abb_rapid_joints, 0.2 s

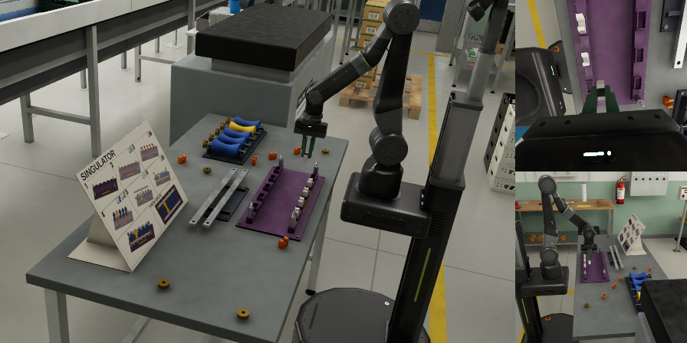R joints -13 13 121 10 45 -85, 331 27 131, 0 13 -99, 100 1 0, 13. Torso joints 484. Base. Camera 82 1790 916, 21 -87 -44, -96 -28 9
MoveAbsJ [-13.2,12.6,120.9,10.3,45.2,-84.7], vmax, fine, tool0;
g_MoveTo 13.4;
Set_torso [484.3];
Set_base [0.0,0.0,0.0];

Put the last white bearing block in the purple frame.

MoveAbsJ [-11.6,11.1,126.0,10.2,41.9,-86.2], vmax, fine, tool0;
g_MoveTo 0.3;
